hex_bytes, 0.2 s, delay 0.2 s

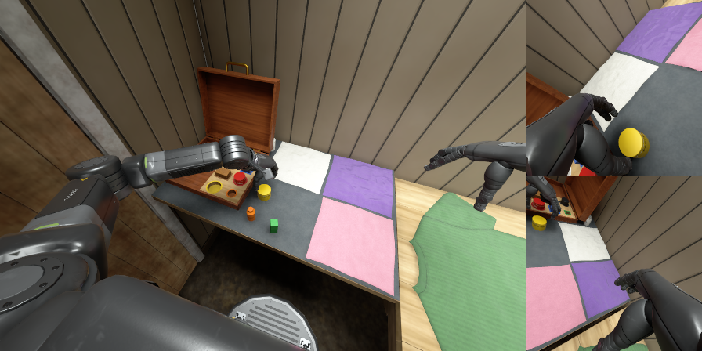R 424 328 259, 0 100 0, -29 0 96, 96, tips 15 -12 123, 21 106 124, 4 106 125, -13 107 122, -28 104 102. L 4 516 427, 0 100 0, -67 0 -75, 68, tips 15 -5 124, 24 -88 125, 6 -88 126, -10 -40 66, -21 -39 60. Base. Head 18 48. Camera 1429, 0 75 66, 100 1 0

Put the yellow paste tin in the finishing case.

8008008008008008000008008008008008008008008008008008008008008008008058078C58008008004B2800800800800800800800800800800800800800800800800800800800800
